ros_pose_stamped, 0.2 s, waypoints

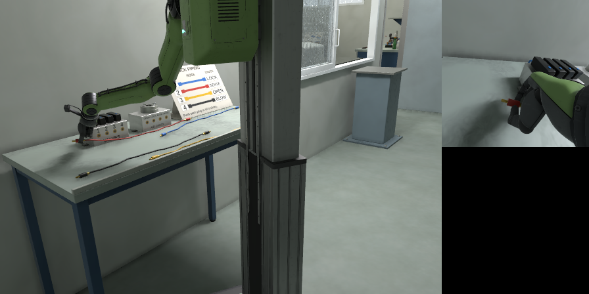R 459 -578 899, 31 -3 -95, -9 -100 1, 3, tips 18 33 106, 18 58 107, 6 45 63, -10 44 55. Base. Camera 394 971 1343, -32 -89 -32, -94 35 -4
pose: {position: {x: 0.4588, y: -0.5780, z: 0.8985}, orientation: {x: 0.987, y: -0.045, z: 0.157, w: 0.010}}
gripper: {position: 0.0033}
thumb: {thumb_x: 0.0183, thumb_y: 0.0333, thumb_z: 0.1062}
index: {index_x: 0.0183, index_y: 0.0584, index_z: 0.1074}
middle: {middle_x: 0.0062, middle_y: 0.0449, middle_z: 0.0627}
ring: {ring_x: -0.0099, ring_y: 0.0436, ring_z: 0.0554}
base: {forward: 0.0000, left: 0.0000, turn_left: 0.000}

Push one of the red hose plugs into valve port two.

pose: {position: {x: 0.4473, y: -0.5756, z: 0.9142}, orientation: {x: 0.987, y: -0.045, z: 0.157, w: 0.010}}
gripper: {position: 0.0000}
thumb: {thumb_x: 0.0183, thumb_y: 0.0380, thumb_z: 0.1036}
index: {index_x: 0.0193, index_y: 0.0514, index_z: 0.1035}
middle: {middle_x: 0.0062, middle_y: 0.0446, middle_z: 0.0633}
ring: {ring_x: -0.0099, ring_y: 0.0437, ring_z: 0.0554}
base: {forward: 0.0001, left: 0.0000, turn_left: -0.001}
